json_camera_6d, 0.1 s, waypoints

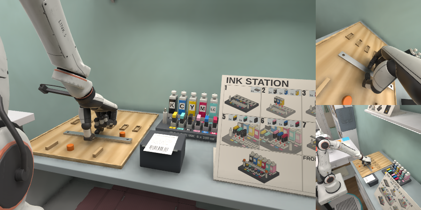R -231 122 769, -1 96 28, 23 -27 94, 5, tips 25 45 155, 26 83 156, 9 62 97, -14 57 86, -30 57 78. Base. Camera 347, 2 -96 -28
{"arm": {"position": [-0.231, 0.122, 0.769], "rotation": [-0.974, -0.072, 0.217, 0.228, -0.266, 0.936], "gripper": 0.005, "thumb": [0.025, 0.045, 0.155], "index": [0.026, 0.083, 0.156], "middle": [0.009, 0.062, 0.097], "ring": [-0.014, 0.057, 0.086], "little": [-0.030, 0.057, 0.078]}, "base": [0.000, 0.000, 0.000]}

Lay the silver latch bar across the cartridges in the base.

{"arm": {"position": [-0.230, 0.093, 0.762], "rotation": [-0.974, -0.072, 0.216, 0.228, -0.267, 0.936], "gripper": 0.000, "thumb": [0.026, 0.057, 0.149], "index": [0.028, 0.071, 0.150], "middle": [0.009, 0.062, 0.091], "ring": [-0.014, 0.058, 0.080], "little": [-0.030, 0.058, 0.073]}, "base": [0.000, 0.000, -0.001]}
